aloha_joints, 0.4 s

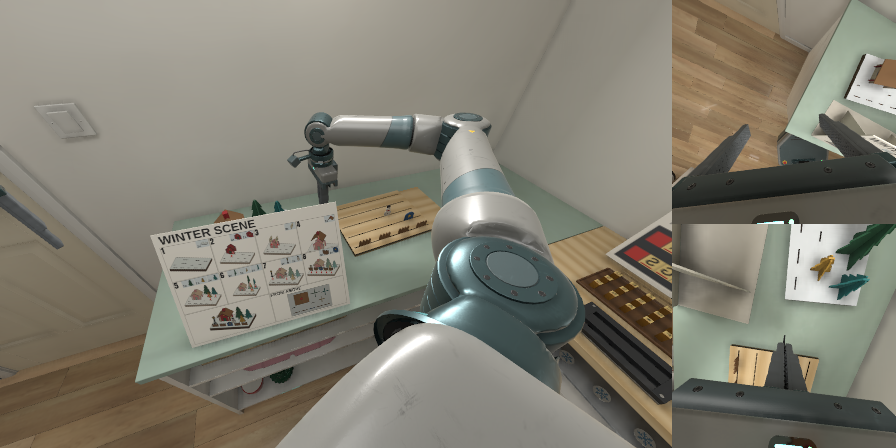R joints 86 70 -88 105 88 -88 -32, 546 -469 133, 0 0 -100, 92 -40 0, 2. L joints 104 27 -90 79 101 -99 58, 684 160 308, 0 1 -100, 9 -100 -1, 128. Torso joints 700. Base. Head -47 44. Camera 112 -62 629, 49 -53 -70, -73 -68 0
[1.822, 0.473, -1.577, 1.383, 1.769, -1.722, 1.011, 1.00, 1.500, 1.226, -1.538, 1.831, 1.534, -1.541, -0.557, 0.02, 0.700, 0.000, 0.000, 0.000, -0.822, 0.769]

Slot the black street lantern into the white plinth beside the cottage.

[1.825, 0.473, -1.575, 1.382, 1.772, -1.725, 1.012, 1.00, 1.549, 0.990, -1.565, 1.765, 1.553, -1.558, -0.404, 0.00, 0.698, 0.000, 0.000, 0.000, -0.819, 0.769]
